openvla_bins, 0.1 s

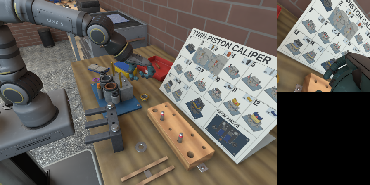R 13 -44 560, 7 78 62, 99 -10 2, 14, tips 14 21 91, 14 58 91, 5 37 62. Base. Camera 457, -3 -79 -62

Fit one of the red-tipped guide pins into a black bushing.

138 141 121 128 136 133 45 128 128 128 128 128 128 128 128 128 128 128 128
